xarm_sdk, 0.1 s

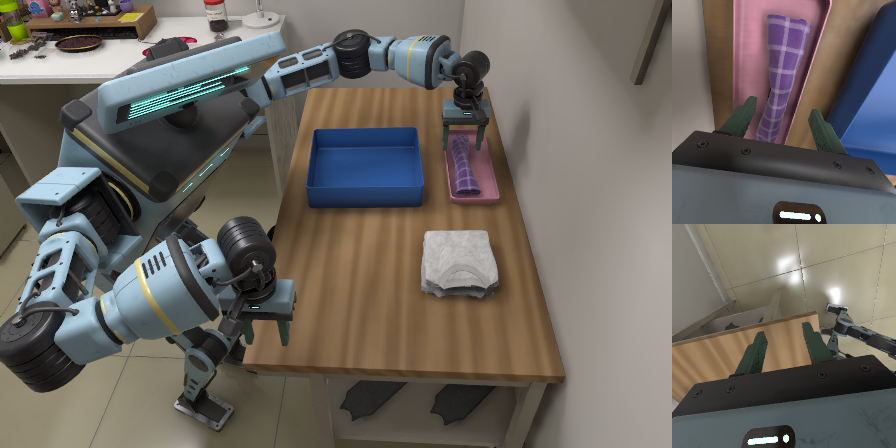R 503 -295 138, 1 0 -100, -94 -34 -1, 50. L 638 454 87, 0 0 -100, -94 -35 0, 73. Base. Camera 871 -722 874, -34 66 -67, 91 42 -5
right.set_servo_cartesian([502.8, -295.1, 137.5, -179.5, -0.4, -70.3])
right.set_gripper_position(385)
left.set_servo_cartesian([638.0, 454.4, 87.2, 179.9, -0.2, -69.5])
left.set_gripper_position(566)
base.move(0.0, 0.0, 0.0)

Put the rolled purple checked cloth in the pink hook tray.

right.set_servo_cartesian([502.5, -294.8, 137.6, -179.5, -0.4, -70.3])
left.set_servo_cartesian([629.8, 446.1, 118.2, 179.8, -0.2, -69.5])
left.set_gripper_position(578)
base.move(0.0, 0.1, 0.0)
